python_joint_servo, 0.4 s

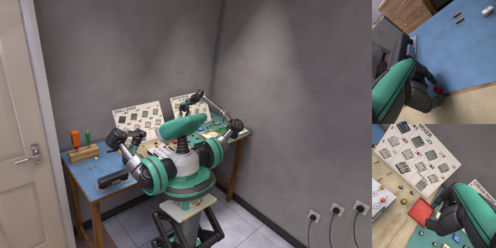R joints 153 79 -104 108 98 -86 21, 470 -334 291, 3 1 -100, 98 17 3, 13, tips 15 28 124, 15 67 126, 6 44 74, -10 41 66, -21 39 59. L joints 124 12 -124 85 108 -102 166, 502 109 19, 0 0 -100, 26 -97 0, 15, tips 15 -26 124, 15 -68 126, 6 -43 74, -10 -40 66, -21 -39 60. Torso joints 189. Base. Camera -785 764 1065, 66 -60 -45, -63 -77 8
right.servo_j([2.667, 1.372, -1.813, 1.887, 1.708, -1.495, 0.369])
right.gripper.move(0.013)
right.move_thumb(0.015, 0.028, 0.124)
right.move_index(0.015, 0.067, 0.126)
right.move_middle(0.006, 0.044, 0.074)
right.move_ring(-0.010, 0.041, 0.066)
right.move_little(-0.021, 0.039, 0.059)
left.servo_j([2.157, 0.206, -2.156, 1.478, 1.886, -1.775, 2.902])
left.gripper.move(0.015)
left.move_thumb(0.015, -0.026, 0.124)
left.move_index(0.015, -0.068, 0.126)
left.move_middle(0.006, -0.043, 0.074)
left.move_ring(-0.010, -0.040, 0.066)
left.move_little(-0.021, -0.039, 0.060)
torso.move(0.189)
base.move(0.000, 0.000, 0.000)

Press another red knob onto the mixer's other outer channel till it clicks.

right.gripper.move(0.012)
right.move_index(0.014, 0.066, 0.126)
right.move_middle(0.006, 0.043, 0.074)
right.move_little(-0.021, 0.039, 0.060)
left.gripper.move(0.002)
left.move_thumb(0.015, -0.033, 0.124)
left.move_index(0.016, -0.057, 0.126)
left.move_middle(0.007, -0.043, 0.074)
